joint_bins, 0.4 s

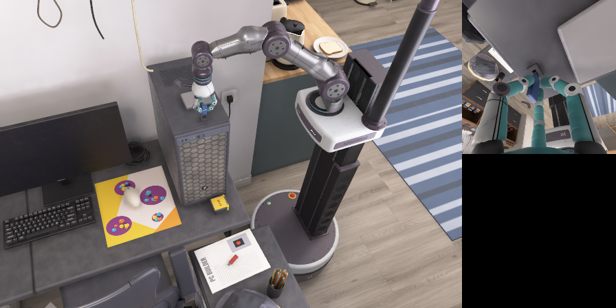R joints 13 45 64 72 137, 505 -103 604, 0 0 -100, -87 -50 0, 14, tips 0 -15 123, 8 5 120, -14 8 123. Torso joints 894. Camera 808 846 1584, -25 -57 -78, -93 36 4

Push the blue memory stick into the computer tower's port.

128 129 131 125 128 1 128 128 128 128 128 128 128 128 128 128
